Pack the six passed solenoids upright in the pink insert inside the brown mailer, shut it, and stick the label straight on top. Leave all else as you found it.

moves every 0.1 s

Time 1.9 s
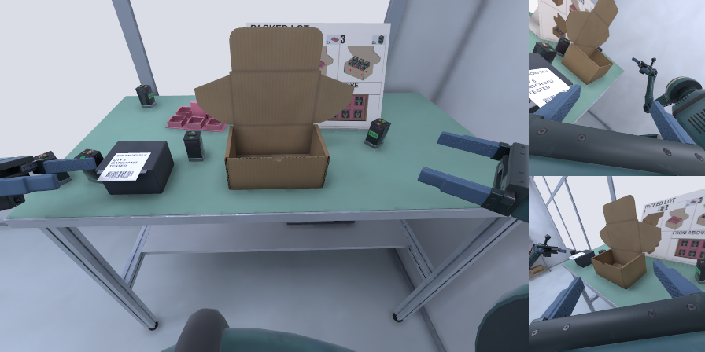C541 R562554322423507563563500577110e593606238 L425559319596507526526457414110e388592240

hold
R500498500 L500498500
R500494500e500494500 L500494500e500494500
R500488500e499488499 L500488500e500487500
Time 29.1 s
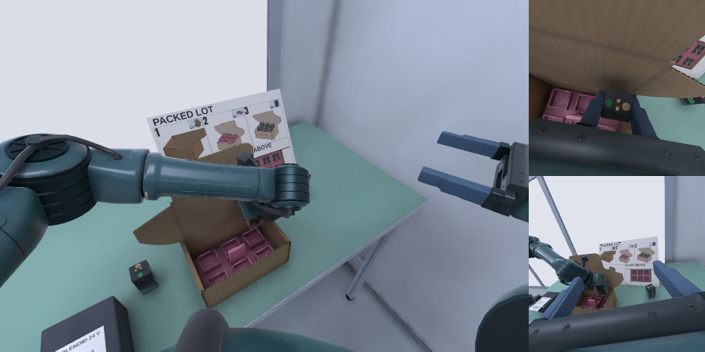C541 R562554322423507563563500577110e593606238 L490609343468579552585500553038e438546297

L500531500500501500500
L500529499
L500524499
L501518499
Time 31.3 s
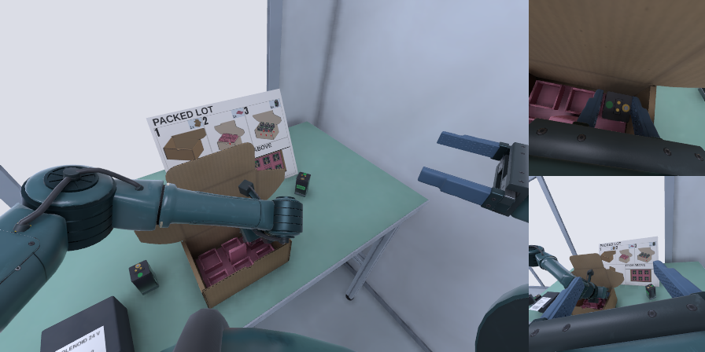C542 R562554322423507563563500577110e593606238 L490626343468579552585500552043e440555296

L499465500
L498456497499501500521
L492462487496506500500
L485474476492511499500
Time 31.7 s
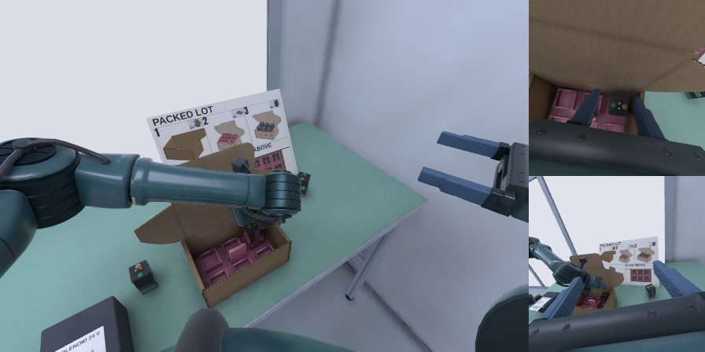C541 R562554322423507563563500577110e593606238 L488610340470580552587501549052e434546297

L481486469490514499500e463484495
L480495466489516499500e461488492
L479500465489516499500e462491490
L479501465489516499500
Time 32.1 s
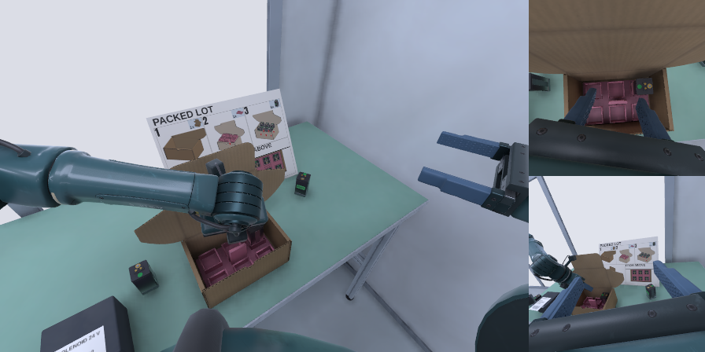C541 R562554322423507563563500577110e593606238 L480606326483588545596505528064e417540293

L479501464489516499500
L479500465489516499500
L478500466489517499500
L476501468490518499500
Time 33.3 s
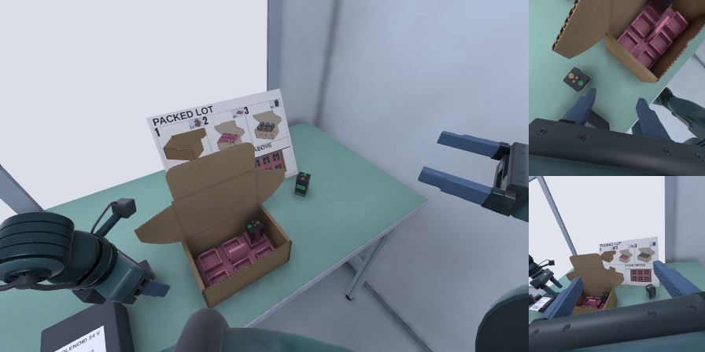C541 R562554322423507563563500577110e593606238 L445609298521594527585496448064e371539251

L470507505506517494500
L471507507507517493500
L472507509508516493500
L472507512509515492500
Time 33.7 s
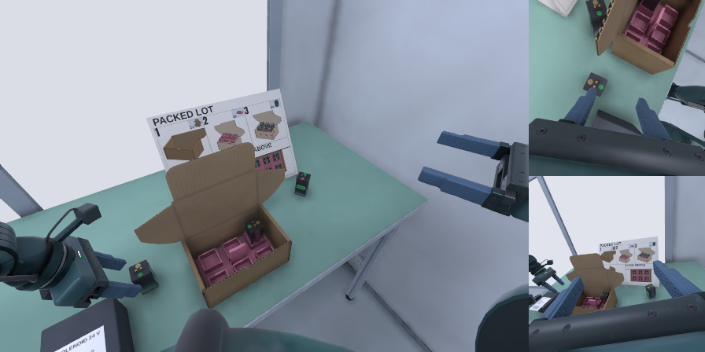C541 R562554322423507563563500577110e593606238 L434611301535589530572495430064e365541232

L473507513510515492500
L475506513510513493500
L481505511508510494500
L488503508505507496500
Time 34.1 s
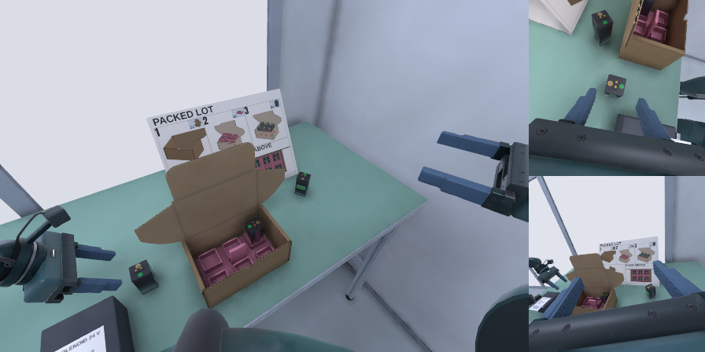C541 R562554322423507563563500577110e593606238 L423614306550580533556499417064e365543225

L493502504503504498500
hold
hold
hold
hold
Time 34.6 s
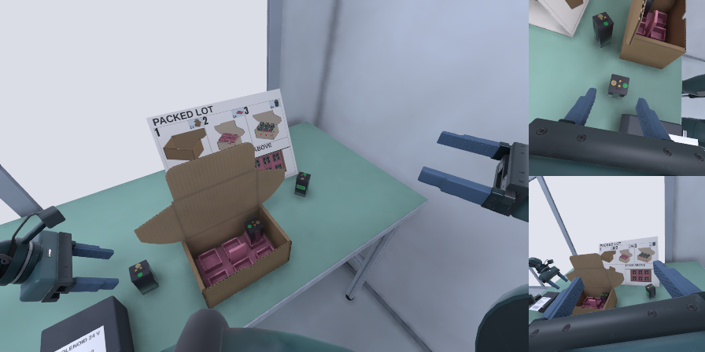C541 R562554322423507563563500577110e593606238 L422615307552579534555500416064e364543225

L507508503
L513517506e502501520
L518525509500501500500
L519528511
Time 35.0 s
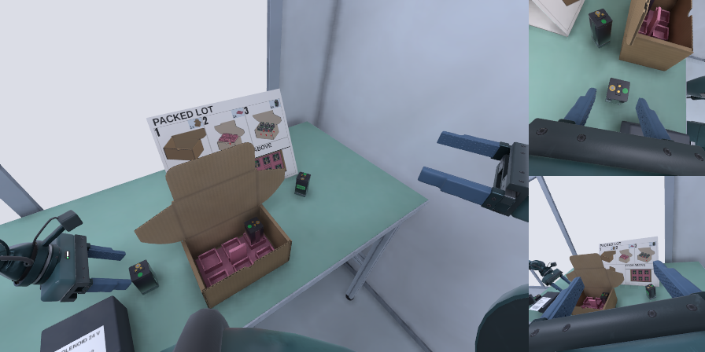C541 R562554322423507563563500577110e593606238 L426621309552578533554500416064e365544232

L517526508
L512518507
L506510504
hold
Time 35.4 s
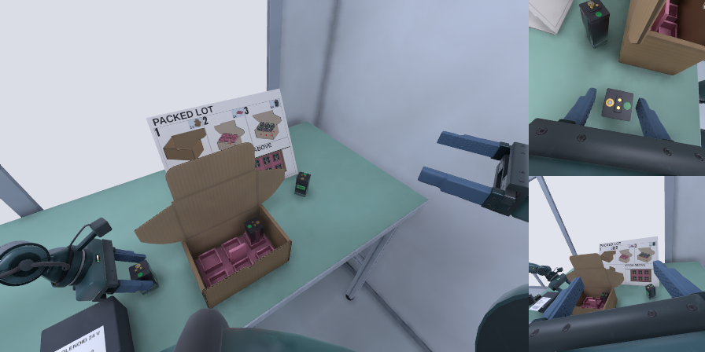C541 R562554322423507563563500577110e593606238 L432629312552578533554500416064e368547241

hold
L500500499500500501460
L500500500500500501460
L500500500500500500460
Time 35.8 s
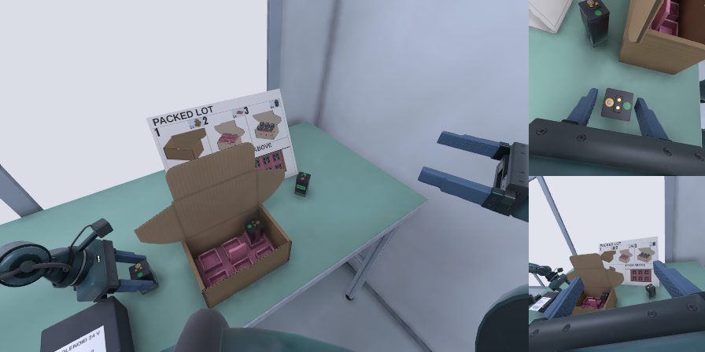C541 R562554322423507563563500577110e593606238 L432629312552579533554500416055e368547241

L500500500500500500460
L500500500500500500460
L500500500500500500462
L500498500
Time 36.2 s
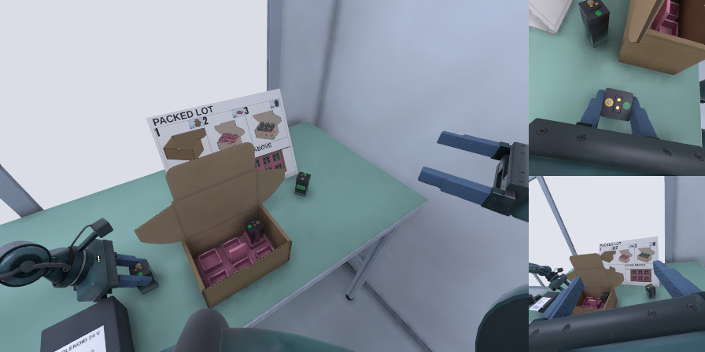C541 R562554322423507563563500577110e593606238 L432629312552579533554500416038e368547241

L500489500
L500476501
L500462501500499500500
L501452500500497500500
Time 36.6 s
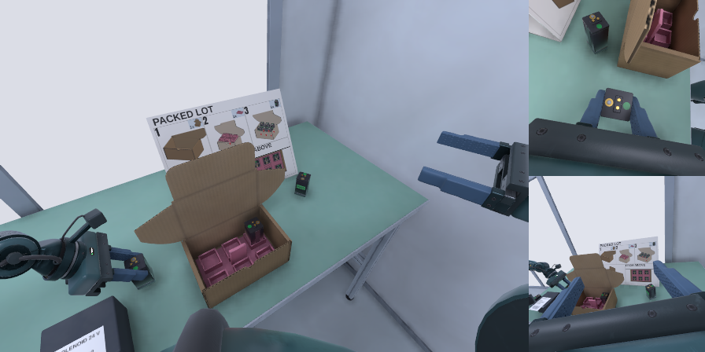C542 R562554322423507563563500577110e593606238 L432620312552579533554500416038e366544238

L502451498498492501500
L503459497497487502500
L504473497496483503500
L505486496496482503500e501490502
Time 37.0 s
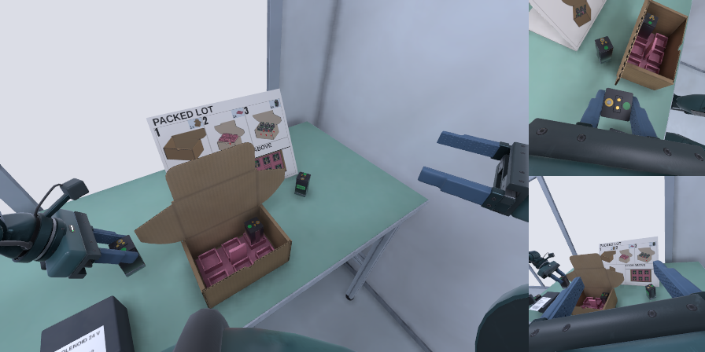C541 R562554322423507563563500577110e593606238 L433603311543582538568499427037e365538233

L505492496496482502500
L504493496496481502500
L505494496495481503500
L506494496496481503500
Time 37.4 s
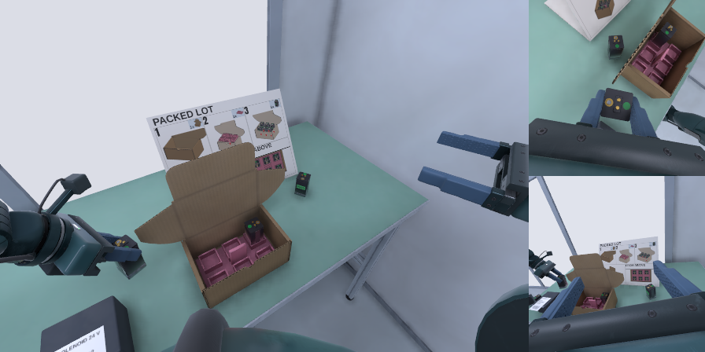C541 R562554322423507563563500577110e593606238 L435600309531585543584497445037e366536236

L509495498497482502500
L512496499498481502500
L516497502499481502500
L519498504499481502500
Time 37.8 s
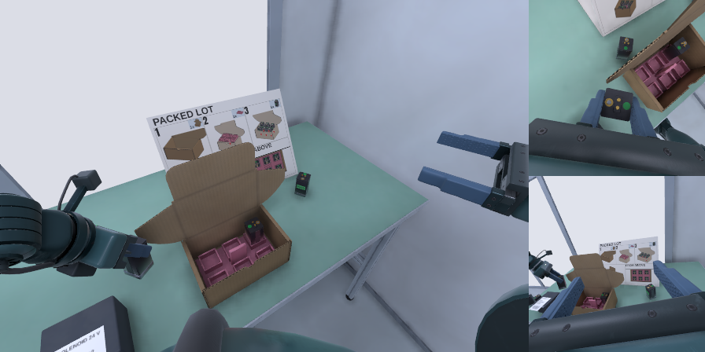C541 R562554322423507563563500577110e593606238 L440599309514588546596499473037e369535247

L522499506500481501500e521495544
L525500507502481501500e528496548
L528501509502481501500
L530502511503481501500
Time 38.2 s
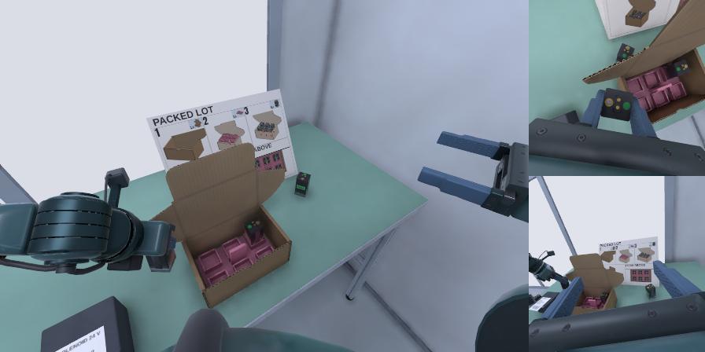C541 R562554322423507563563500577110e593606238 L451599312499587549600501501037e381534267

L532503513504481502500
L534503514504482502500
L537503514505482501500e555507539
L538504515506482501500
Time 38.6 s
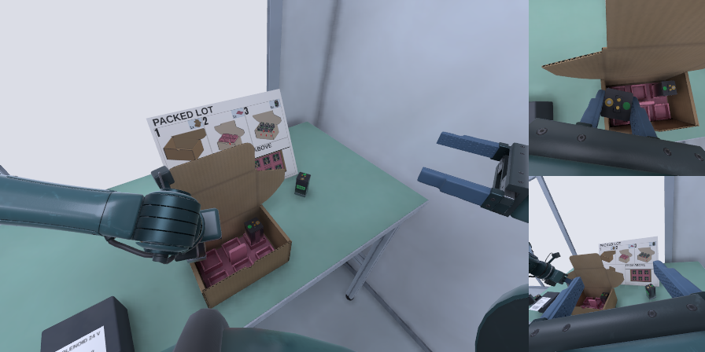C542 R562554322423507563564500577110e593606238 L463601317485585551597502525037e402537286

L539505516506483501500
L537505515506485501500
L529504512505488501500
L520502508504492501500
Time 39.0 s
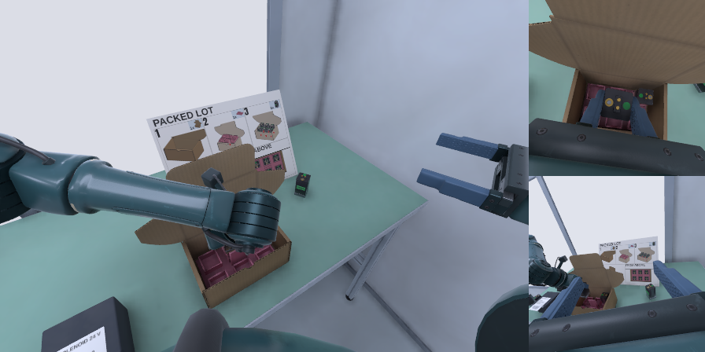C542 R562555322423507563563500577110e592607238 L480604324469580552587501550037e424543295

L509501504502496500500
L503500501
hold
hold
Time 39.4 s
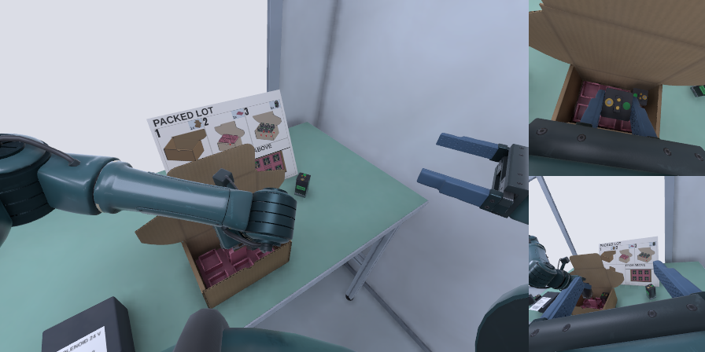C542 R562555322423507563563500577110e593607238 L483604326467579552585500553037e428544296

L495505509
L489512518
L487522521
L489530518500501500500
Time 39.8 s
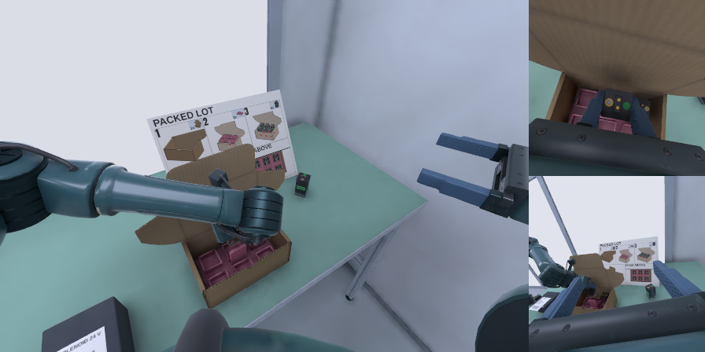C542 R562555322423507563563500577110e593607238 L479609332467579552585500553037e425546295

L494535510
L498533503
L500527499e506511500
L500520499e504508500
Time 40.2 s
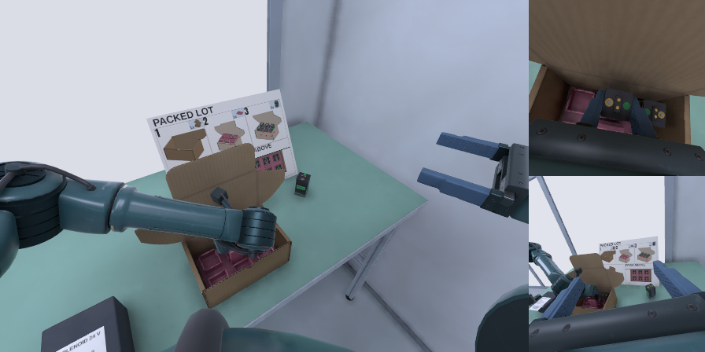C541 R562555322423507563563500577110e593606238 L477623334468579553585500552037e426553295

L500515500
L501513500
L501508499
hold
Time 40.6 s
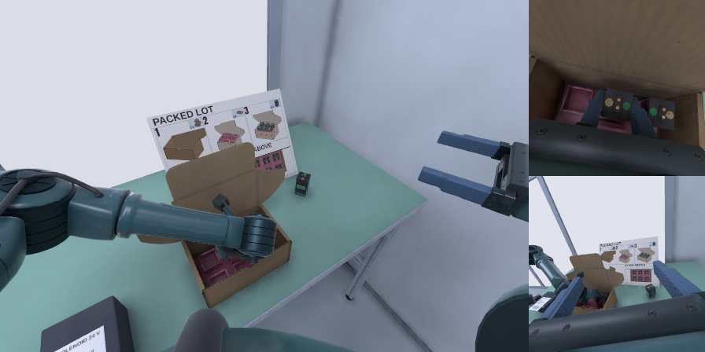C541 R562554322423507563563500577110e593606238 L477628335468579553585500553037e427555294

hold
L500501500500500500510
L500501500500500500505
hold
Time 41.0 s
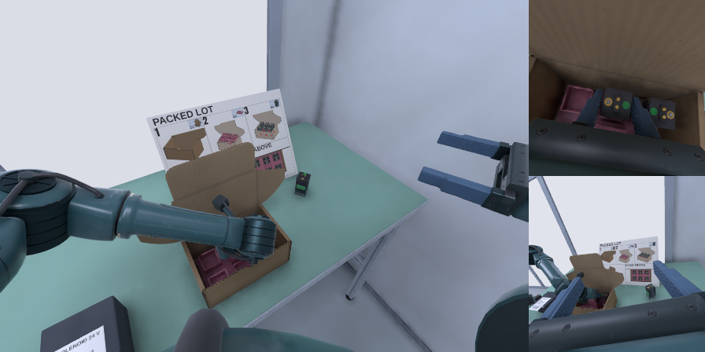C541 R562554322423507563563500577110e593606238 L477628334468579553585500553042e427556294

hold
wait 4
L500494500
L500484500
L499471500
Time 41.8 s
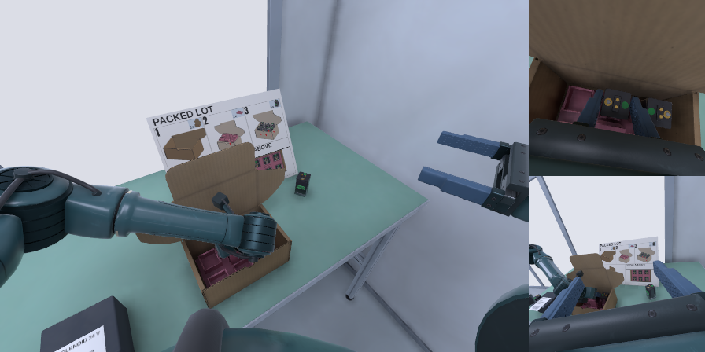C542 R562554322423507563563500577110e593606238 L477625334468579553585500553042e427554295

L500458500
L497453496499504500521
L492455490498510500500
Re500500499 L488462485498515500500e468469492
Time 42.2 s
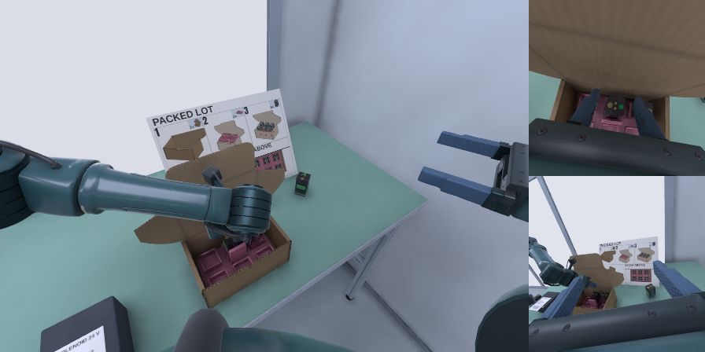C542 R562554322423507563563500577110e593606238 L476607332472579554589500546058e420543294

L487470482497518500500
L486476480497519500500
L486478479497519499500
L486478480497519499500
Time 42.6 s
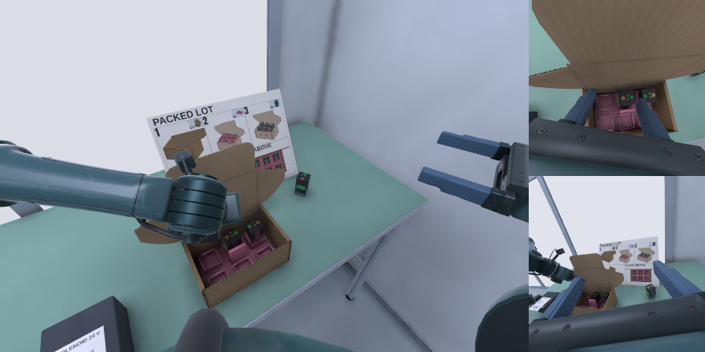C541 R562554322423507563563500577110e593606238 L471596325485581557597501524063e404533287

L486478481497519500500
L485479482497519500500
L483481485497519500500
L481483489497518500500
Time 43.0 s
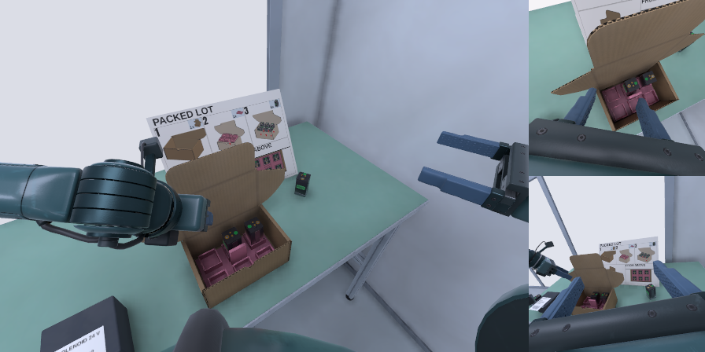C541 R562554322423507563563500577110e593606238 L464586316504583555600501491063e388528275

L479484492498519499500e467494459
L477487496498519499500e467497456
L474490501498520499500e473502457
L471494507499520500500
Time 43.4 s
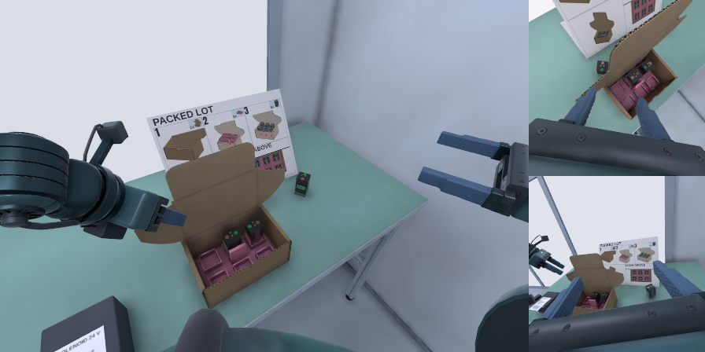C541 R562554322423507563563500577110e593606238 L454580314520585549593500464063e375527257

L468497513500520500500
L465500519500520499500
L463504525500520499500
L466509528501520499500
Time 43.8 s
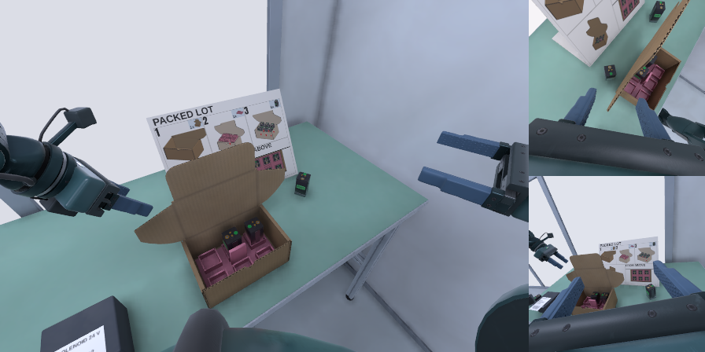C541 R562554322423507563563500577110e593606238 L441579320532584543581499442063e369531245

L473512528502520499500
L481514525502520499500
L488517521501520498500
L494519518501519498500
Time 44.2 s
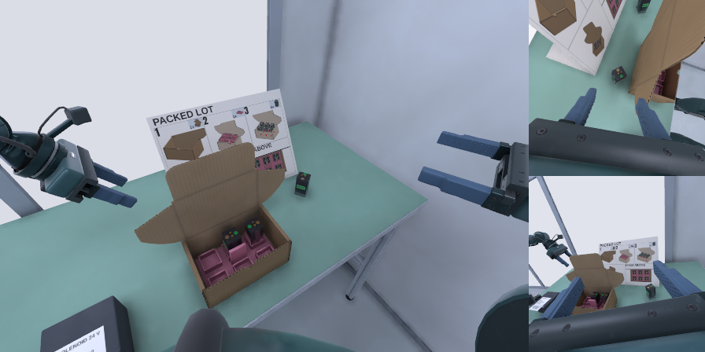C541 R562554322423507563563500577110e593606238 L430585333546583532558498419063e370536249

L499520517501519499500
L503521515501520499500
L506522514501520498500
L508523512501519498500e516513525
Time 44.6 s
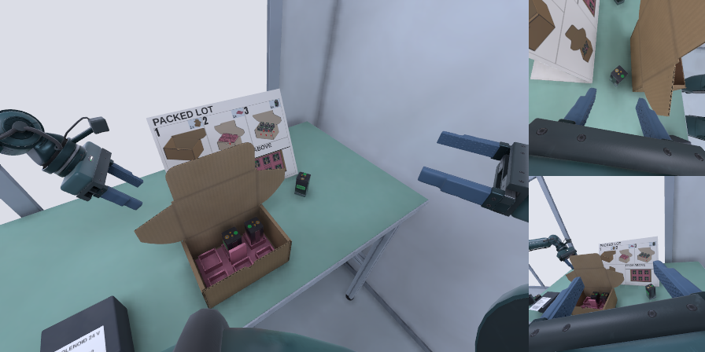C541 R562554322423507563563500577110e593606238 L430595339556581517532498405063e375543259

L511523511501519499500e519510527
L514525509501519499500
L516525509501519498500
L516525508501519498500
